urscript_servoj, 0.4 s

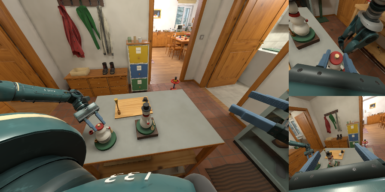R joints 18 49 -3 138 -96 45 -6, 409 -123 419, 54 84 -7, 84 -55 -2, 110. L joints -1 100 -39 96 -25 74 -129, 270 388 156, -12 -81 -57, -99 15 0, 41. Torso joints 475. Base. Camera 106 39 595, 70 35 -62, 45 -89 0
servoj([0.3187, 0.8613, -0.0486, 2.4115, -1.6775, 0.7799, -0.1115]) # right
rq_move(0) # right
servoj([-0.0240, 1.7393, -0.6789, 1.6775, -0.4354, 1.2881, -2.2459]) # left
rq_move(161) # left
set_torso([0.475])
set_base([0.000, 0.000, 0.0000])

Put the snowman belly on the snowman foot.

servoj([-0.0361, 1.6798, -0.6673, 1.6414, -0.4806, 1.2863, -2.2419]) # left
rq_move(184) # left
set_base([0.000, 0.000, 0.0001])
